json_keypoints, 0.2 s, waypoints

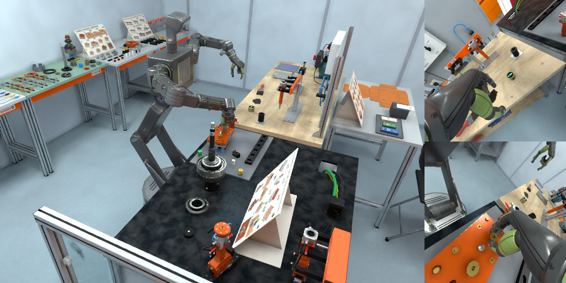R 430 -143 952, -1 -1 -100, -33 94 -1, 16, tips 15 31 124, 24 61 125, 6 62 125, -10 41 58, -21 41 52. L 316 398 1066, 0 0 -100, -99 17 0, 34, tips 15 -13 124, 15 -80 125, 6 -43 74, -10 -40 66, -21 -39 60. Base. Camera 940 -1588 1834, -31 78 -54, 92 39 3
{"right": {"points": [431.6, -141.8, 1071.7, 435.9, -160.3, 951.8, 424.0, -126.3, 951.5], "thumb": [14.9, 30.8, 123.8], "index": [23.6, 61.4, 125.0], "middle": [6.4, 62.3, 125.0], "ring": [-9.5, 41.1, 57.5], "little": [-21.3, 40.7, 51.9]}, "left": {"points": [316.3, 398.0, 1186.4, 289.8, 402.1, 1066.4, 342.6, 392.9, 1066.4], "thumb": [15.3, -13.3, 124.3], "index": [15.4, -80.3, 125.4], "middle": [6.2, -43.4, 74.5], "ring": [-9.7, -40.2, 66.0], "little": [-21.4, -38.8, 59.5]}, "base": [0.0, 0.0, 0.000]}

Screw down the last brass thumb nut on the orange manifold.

{"right": {"points": [430.2, -143.0, 1070.9, 428.5, -154.6, 951.0, 429.8, -133.7, 950.8], "thumb": [17.6, 49.2, 117.7], "index": [22.0, 52.3, 121.9], "middle": [5.7, 52.3, 120.7], "ring": [-10.5, 41.9, 56.7], "little": [-21.0, 40.8, 51.8]}, "left": {"points": [316.5, 397.8, 1186.5, 289.9, 402.1, 1066.5, 343.0, 392.9, 1066.6], "thumb": [15.8, -13.5, 124.3], "index": [16.0, -79.8, 124.8], "middle": [6.2, -43.6, 74.8], "ring": [-9.7, -40.3, 66.3], "little": [-21.2, -38.9, 59.4]}}
